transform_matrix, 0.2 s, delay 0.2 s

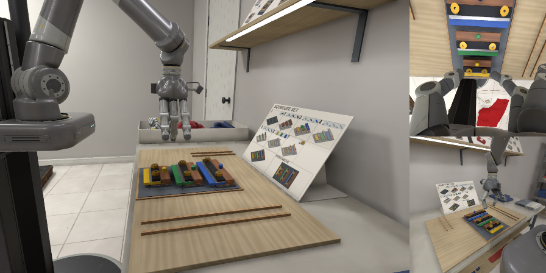R 461 -54 187, 0 0 -100, 9 -100 0, 60, tips 0 -42 176, 30 124 157, 0 41 178, -30 125 157. Base. Camera 449 -776 341, 16 96 -23, 99 -16 4
matrix: 0.996 0.089 0.000 0.461 0.089 -0.996 -0.001 -0.054 -0.001 0.001 -1.000 0.187; gripper: 0.060; thumb: 0.000 -0.042 0.176; index: 0.030 0.124 0.157; middle: 0.000 0.041 0.178; ring: -0.030 0.125 0.157
base: 0.000 0.000 0.000

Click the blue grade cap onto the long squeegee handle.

done
